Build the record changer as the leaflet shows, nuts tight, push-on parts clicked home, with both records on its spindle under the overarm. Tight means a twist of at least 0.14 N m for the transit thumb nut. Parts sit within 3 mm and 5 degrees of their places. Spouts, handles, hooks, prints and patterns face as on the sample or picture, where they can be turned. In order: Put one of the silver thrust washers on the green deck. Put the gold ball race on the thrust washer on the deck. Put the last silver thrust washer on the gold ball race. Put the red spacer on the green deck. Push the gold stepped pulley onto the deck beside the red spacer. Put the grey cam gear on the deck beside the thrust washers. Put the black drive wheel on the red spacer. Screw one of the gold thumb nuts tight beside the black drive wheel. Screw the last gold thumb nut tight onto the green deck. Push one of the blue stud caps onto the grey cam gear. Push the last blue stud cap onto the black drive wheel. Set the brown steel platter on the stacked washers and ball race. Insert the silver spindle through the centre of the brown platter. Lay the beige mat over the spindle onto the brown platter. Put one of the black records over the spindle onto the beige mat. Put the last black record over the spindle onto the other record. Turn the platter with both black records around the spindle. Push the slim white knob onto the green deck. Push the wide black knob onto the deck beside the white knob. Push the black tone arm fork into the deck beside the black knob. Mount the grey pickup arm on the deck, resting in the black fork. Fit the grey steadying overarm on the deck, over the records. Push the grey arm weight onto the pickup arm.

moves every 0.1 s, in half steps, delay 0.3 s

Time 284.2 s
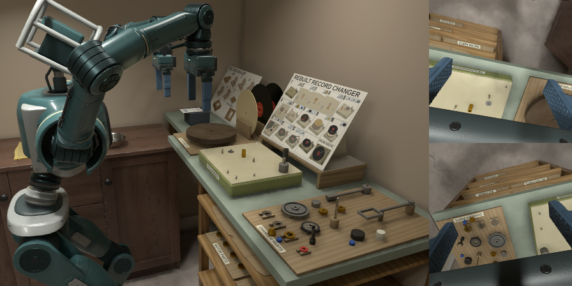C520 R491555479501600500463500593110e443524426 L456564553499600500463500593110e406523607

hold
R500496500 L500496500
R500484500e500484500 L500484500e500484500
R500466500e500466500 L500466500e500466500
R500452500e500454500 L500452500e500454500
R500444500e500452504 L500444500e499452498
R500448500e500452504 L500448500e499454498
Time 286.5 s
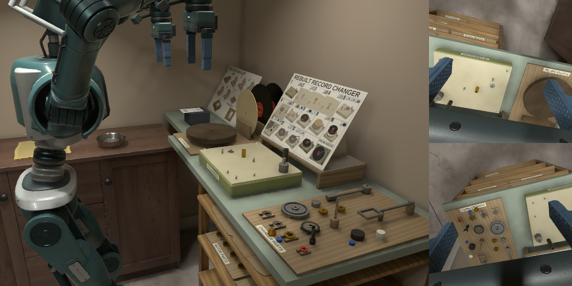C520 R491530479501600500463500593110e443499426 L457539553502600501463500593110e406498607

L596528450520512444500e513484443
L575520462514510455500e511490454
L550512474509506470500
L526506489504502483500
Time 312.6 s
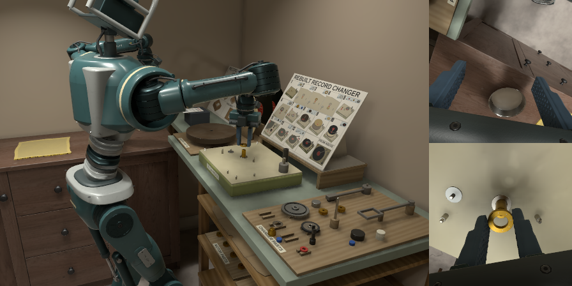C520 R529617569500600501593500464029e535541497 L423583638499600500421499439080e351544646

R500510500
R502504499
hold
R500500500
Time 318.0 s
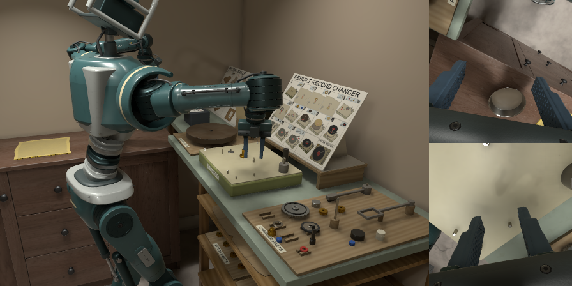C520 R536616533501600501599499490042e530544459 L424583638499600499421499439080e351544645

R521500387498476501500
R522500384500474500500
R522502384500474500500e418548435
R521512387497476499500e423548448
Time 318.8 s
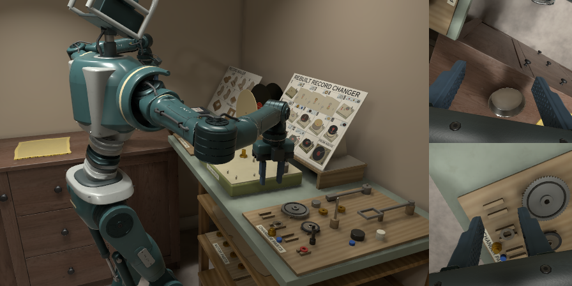C520 R544617484500600501597499526042e500562423 L423583638499600500421499439080e351544645

R505548472
R502526490
hold
hold
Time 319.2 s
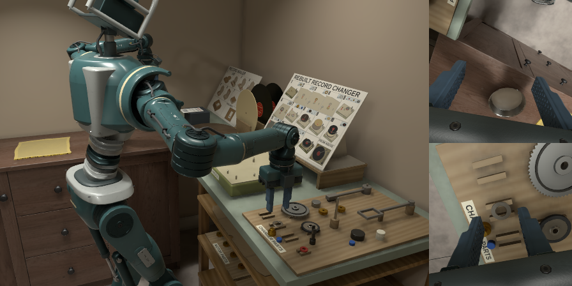C520 R547629468500600501593500538042e491565418 L424583638499600500421499439080e351544645

hold
hold
R500518500500498500494
R500534500
R500534500
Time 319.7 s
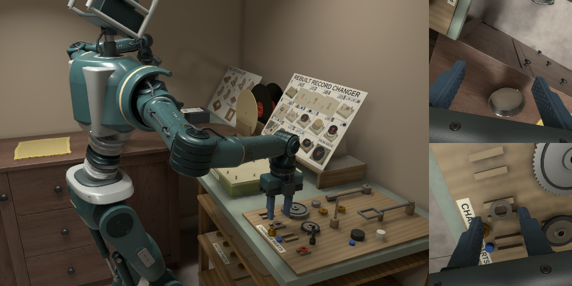C520 R547632467500600501592500538042e491565418 L423583638499600500421499439080e351544645

R500522500
R500510500
R500504500
hold
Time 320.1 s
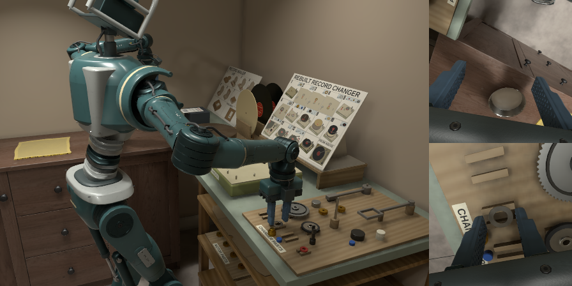C520 R548637467500600501592500539036e492564419 L424583638499600500421499439080e351544645

R500502500500500500464
hold
hold
hold
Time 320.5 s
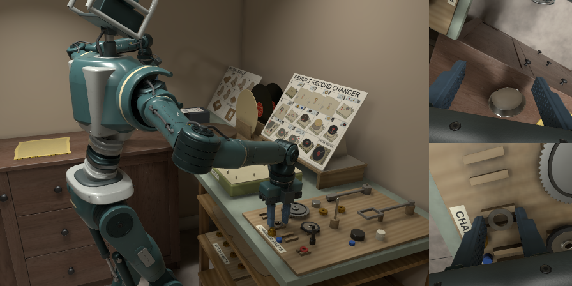C520 R548638467500600501592499539036e493564419 L423583638499600500421499439080e351544645

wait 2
R499484507
R496462517
R492434538
R488420559
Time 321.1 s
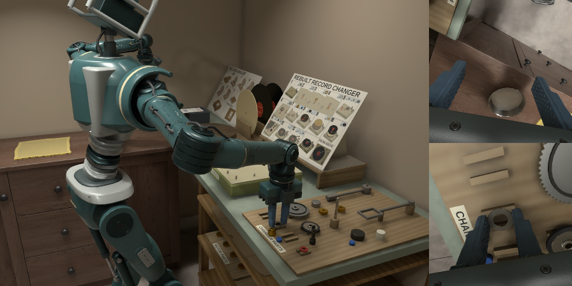C520 R547638467500600500592499539029e493564419 L423583638499600500421499439080e351544645

R487430582
R482452597
R480476606
R479492609
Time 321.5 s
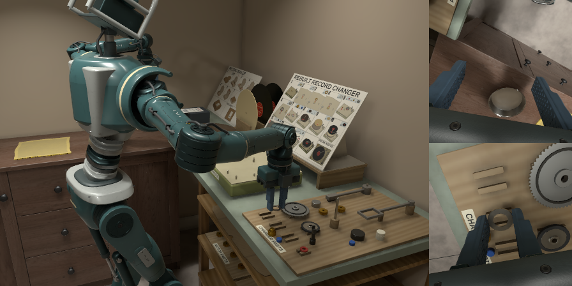C520 R546627474501600501592499539029e494563420 L423583638499600500421499439080e351544645

R478500612
R480500611
R480498611e572464587
R481496613e567464596
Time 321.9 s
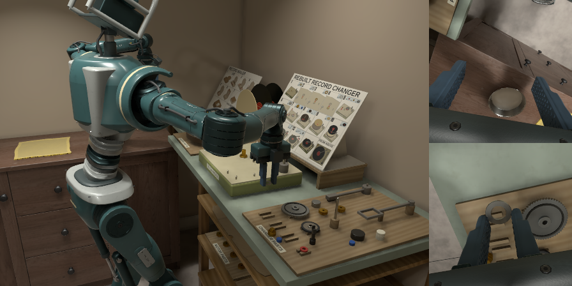C520 R542620496500600500592499539026e509557429 L423583638499600500421499439080e351544646

R480496611e558468601
R480496611e550470607
R479496613
R481494613
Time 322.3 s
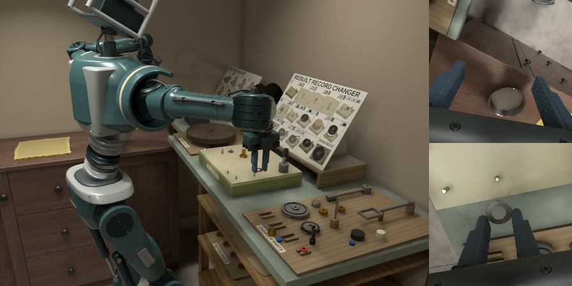C520 R538620519500600500592500539027e524549447 L424583638499600500421499439080e351543646

R479494613
R480494611
R480494606
R482492595
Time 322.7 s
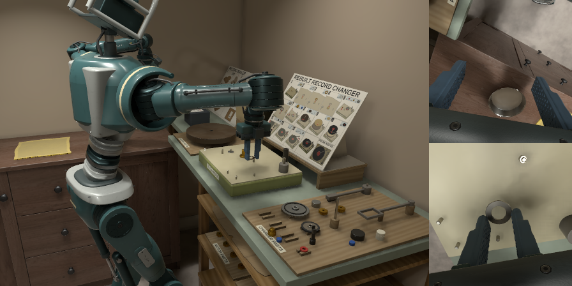C520 R534619543500600500592500539027e534544470 L423583638499600500421499439080e351544646

R488494564
R495500528
hold
R500500500
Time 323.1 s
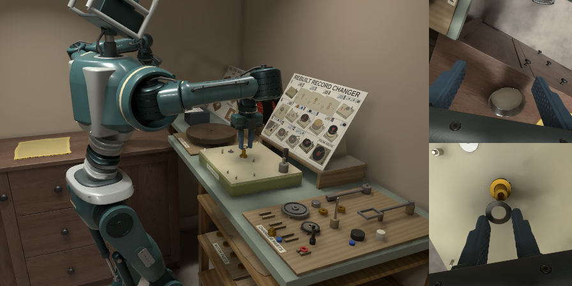C520 R530618563500600501592500539027e536544492 L424583638499600500421499439080e351544646

R500500500
hold
hold
hold
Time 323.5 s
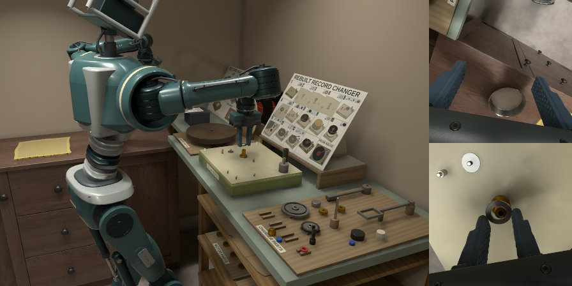C520 R529617569500600501592500539027e535544496 L424583638499600500421499439080e351544646

hold
R502500499
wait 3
R503512492e499496498
R505522487e501504493
R506522489e502510495
R502518495e501506497
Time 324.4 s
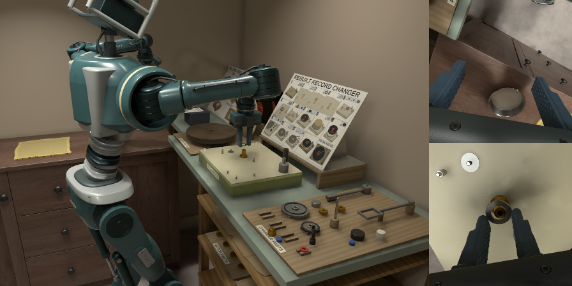C520 R529618568500600501592500539027e535544496 L423583638499600500421499439080e351544646

R501512497e500504504
Re500500500
hold
hold
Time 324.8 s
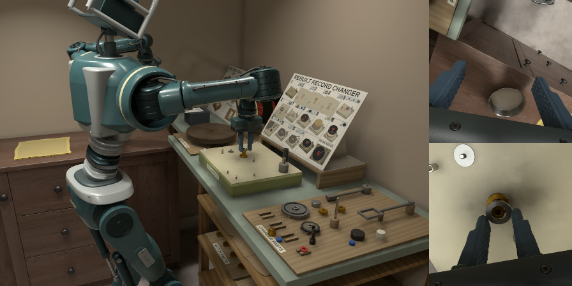C520 R530621566500600501592500539027e536545494 L424583638499600500421499439080e351544646

R500500500
R500494500
R500488500
R500484500
hold
R500496500
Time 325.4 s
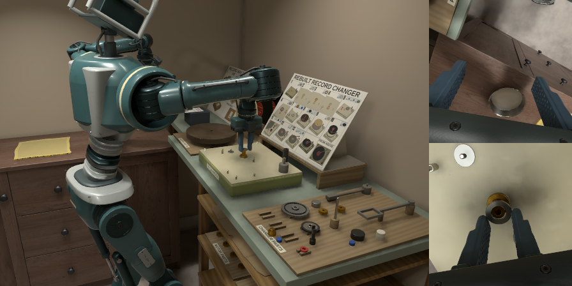C520 R530621567500600501592500539027e535544494 L424583638499600500421499439080e351544646

hold
hold
R500506500
R497512499
R497516499
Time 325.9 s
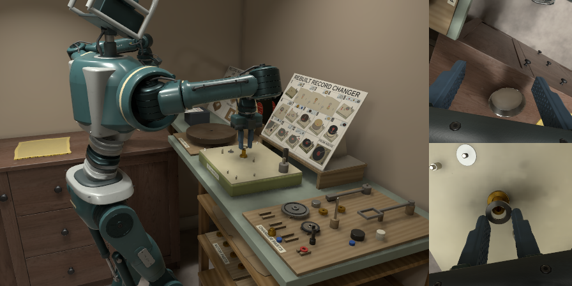C520 R530619566500600501592500539027e535543494 L424583638499600500421499439080e351544646

R500512500
R500508500
R500504500
hold
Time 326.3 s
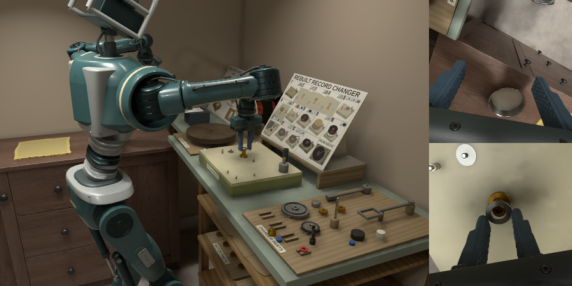C520 R530621566500600501592500539027e536544494 L424583638499600500421499439080e351544646

hold
R500498500
R500492500
R500486500
R500484500
hold
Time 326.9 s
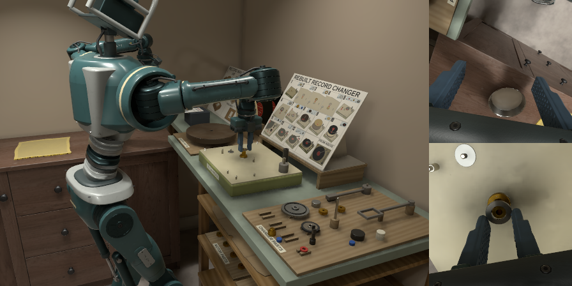C520 R530621566500600501592499539027e536545494 L423583638499600500421499439080e351544646

hold
hold
R500506500
R501512502
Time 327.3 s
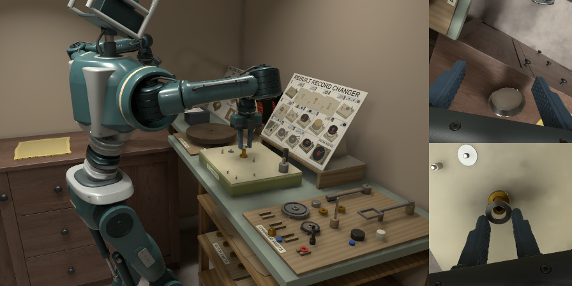C520 R530619566500600501592499539027e535543494 L423583638499600500421499439080e351544646

R501516502
R501514502499500498500
R500508500
hold
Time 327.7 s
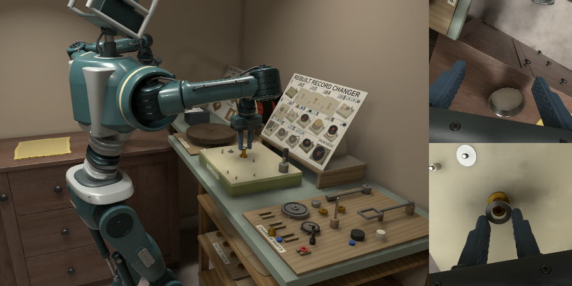C520 R530620567500600501592500539027e535544494 L423583638499600500421499439080e351544646

hold
R500498500
R500492500
R500486500
R500484500
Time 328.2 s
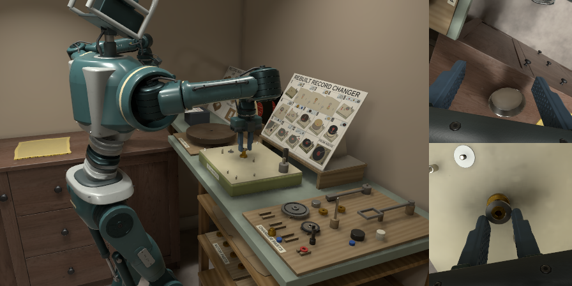C520 R530621567501600501592499539027e536545495 L423583638499600500421499439080e351544646

R500490500
hold
hold
R501506497
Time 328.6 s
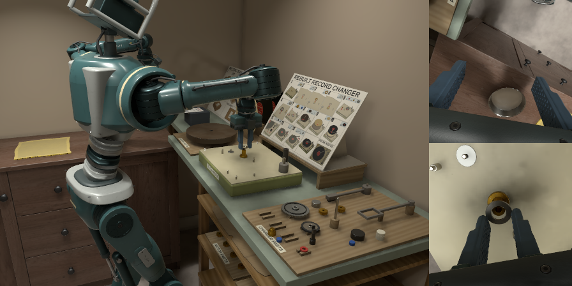C520 R530619567501600501592499539027e535544494 L423583638499600500421499439080e351544646

R500512496
R500516496
R501514497
R500508500
hold
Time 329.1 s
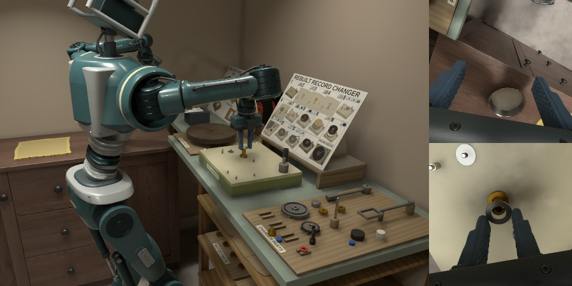C520 R530620566501600501592499539027e535544494 L423583638499600500421499439080e351544646

hold
R500496500
R500490500
R501486502
R500486500
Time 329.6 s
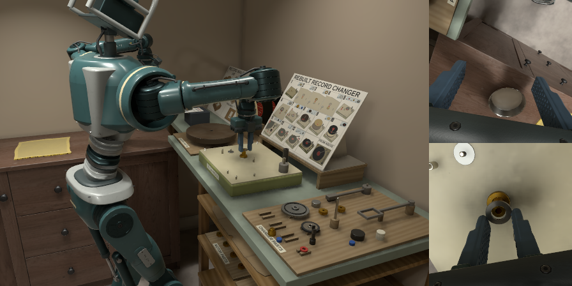C520 R530621566501600501592499539027e536545494 L423583638499600500421499439080e351544646

R500490500
hold
hold
hold
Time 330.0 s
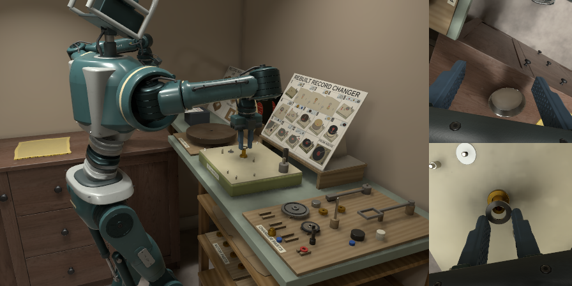C520 R530619566501600501592499539027e535544494 L423583638499600500421499439080e351544646

R501508502
R502514504
R501518502
R501514502
hold
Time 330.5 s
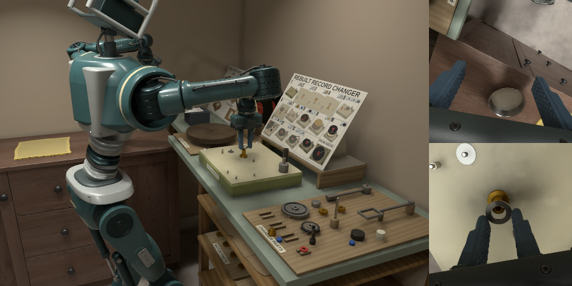C520 R530620566501600501592499539027e535544494 L423583638499600500421499439080e351544646

R500504500
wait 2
R500498500
R500492500
R500486500
R500484500
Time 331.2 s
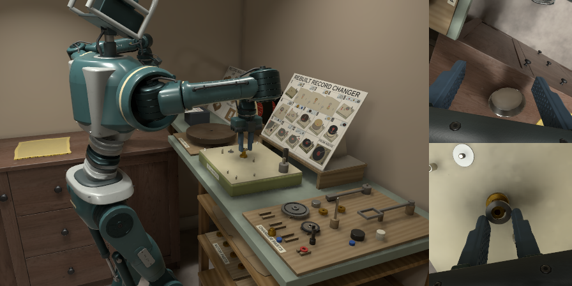C520 R531621566501600501592499539027e536545495 L423583638499600500421499439080e351544646

R500490500
hold
hold
R497506499
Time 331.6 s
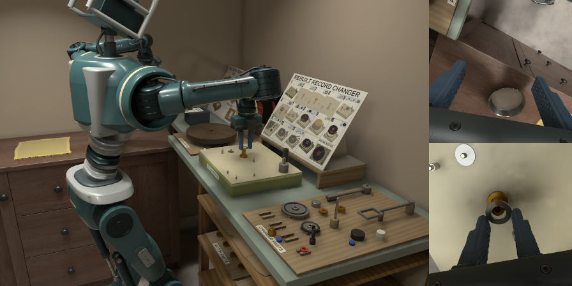C520 R531619566501600501592499539027e535544494 L423583638499600500421499439080e351544646

R496512500
R497516499
R499514498
hold
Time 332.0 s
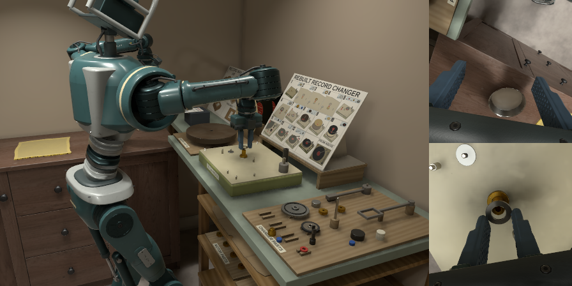C520 R530620566501600501592499539027e535544494 L423583638499600500421499439080e351544646

R500504500
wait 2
R500498500
R500492500
R500486500
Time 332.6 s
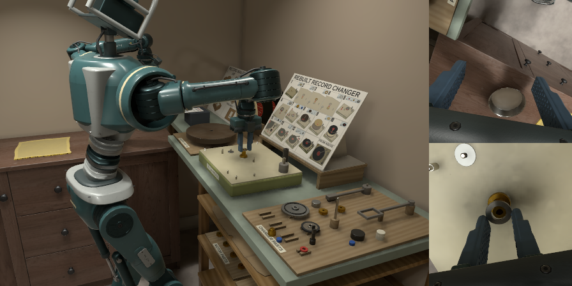C520 R530622566501600501592499539027e536545494 L423583638499600500421499439080e351544646

R500484500
R500490500
R500496500
hold
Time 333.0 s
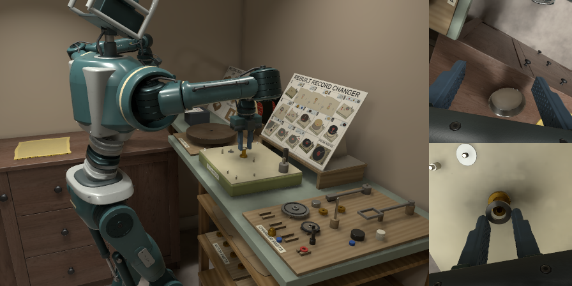C520 R530620566501600501592499539027e536545494 L423583638499600500421499439080e351544646

hold
R501506502
R503510501
R503512501
R500510500
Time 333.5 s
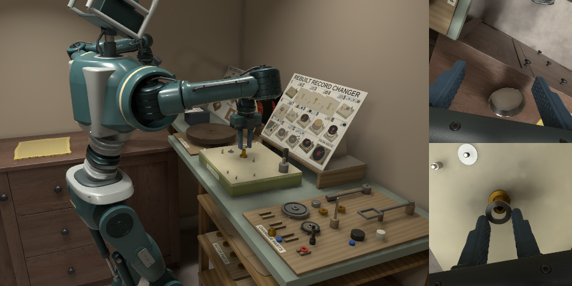C520 R530619566501600501592499539027e535544494 L423583638499600500421499439080e351544646

R500508500
hold
R500500500
hold
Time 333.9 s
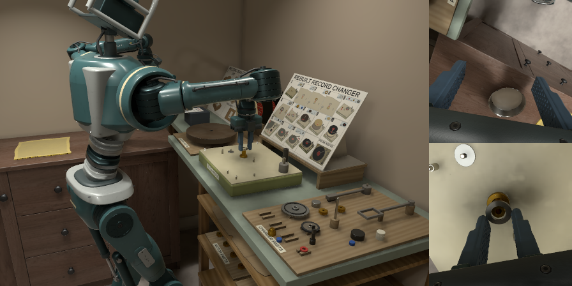C520 R530621566501600501592499539027e536545494 L424583638499600500421499439080e351544646

hold
hold
R500504500
R500506500
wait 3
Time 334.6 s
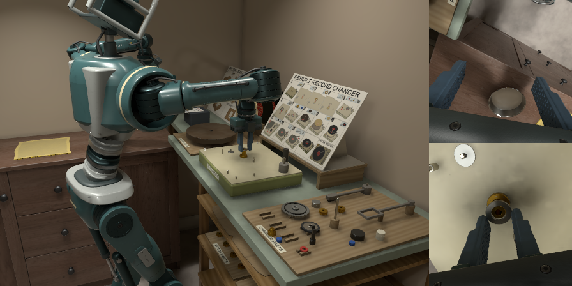C520 R530622566501600501592499539027e536545494 L423583638499600500421499439080e351544646

R500508500
R500516500
R500520500
R501520502e500500504
R500516500e500502504
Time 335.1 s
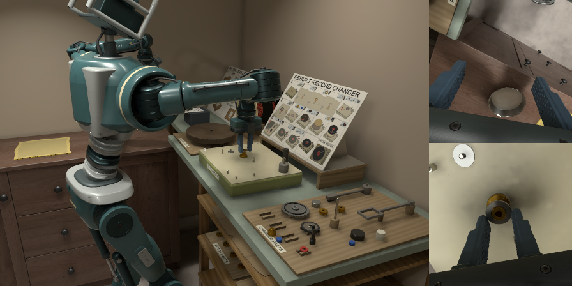C520 R530623566501600501592499539027e536546495 L423583638499600500421499439080e351544646

R500510500e500504504
R500506500
hold
hold
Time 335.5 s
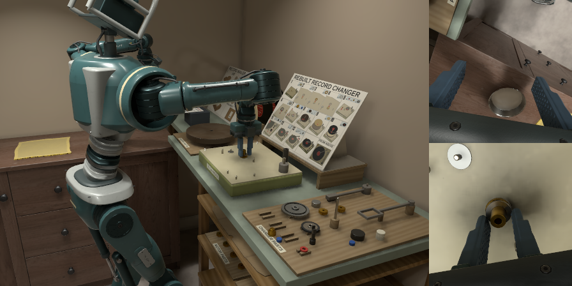C520 R530627566501600501592499539027e536547496 L423583638499600500421499439080e351544646

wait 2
R500500500501502502511
hold
R500500500500500500500
hold
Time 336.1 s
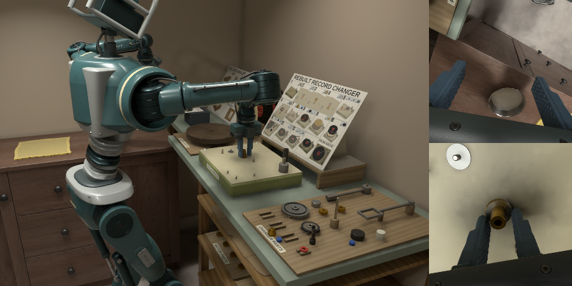C520 R530627566501600501592499539027e536547496 L424583638499600500421499439080e351544646

R501488493
R504466483500502500500
R510446461500504500500
R516432436500506500500
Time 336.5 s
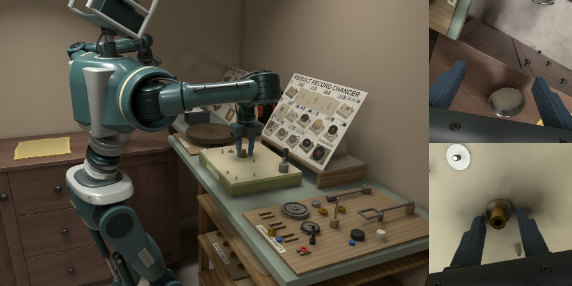C520 R530627566500600501592499539038e536548495 L423583638499600500421499439080e351544646

R522444413500508500500
R524468394500510500500
R527490384498512501493e478504388
R528500382498512501500e469510387
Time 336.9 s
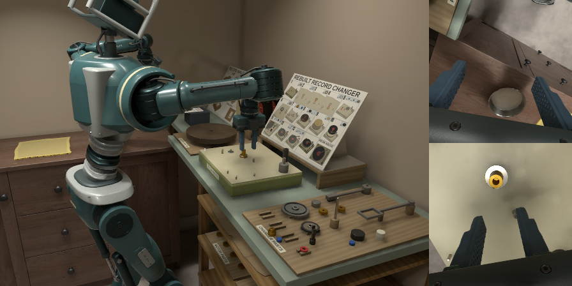C520 R533615556501600501593499536038e536543486 L423583638499600500421499439080e351544646

R529502383498510501500
R528502382498510501500
R528500382500510500500
R526500382500512500500
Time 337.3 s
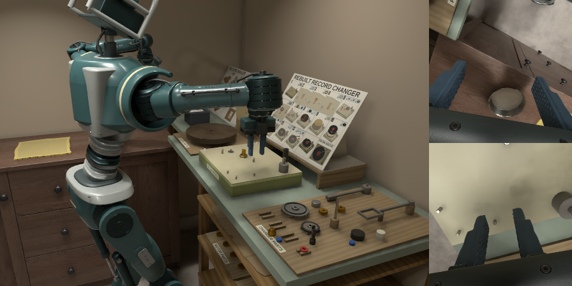C520 R538613533501600501596499528031e531543462 L424583638499600500421499439080e351544646

R527500384498512501500
R529500385498512501500
R531500383500510500500
R528500382500510500500
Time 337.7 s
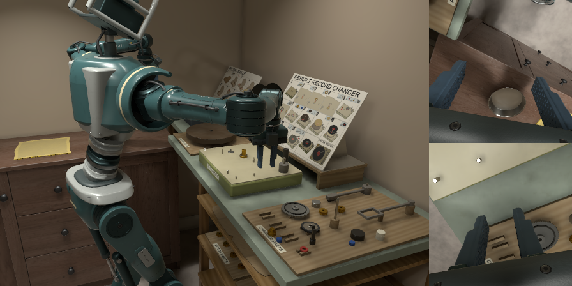C520 R543613511500600501598499521031e519551439 L423583638499600499421499439080e351544646

R527500384498512501500e436538458
R529502383498512501500
R529502383499512498500
R528504382497510499500
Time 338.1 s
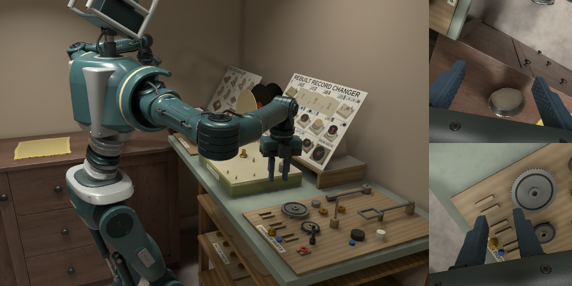C520 R549613483500600501599500513031e504559425 L423583638499600500421499439080e351544646

R527516389498510501500e462516483
R527538395498510501500e471514488
R524560407499510498500e477514492
R520572424499508498500e488508497
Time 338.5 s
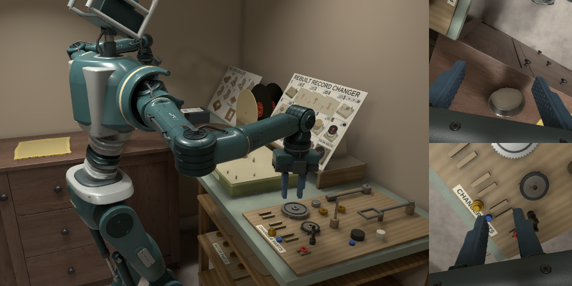C520 R554614461500600501600500506031e492565419 L423583638499600500421499439080e351544645

R512568447e497502499
R506550473
R502528490
R502510499
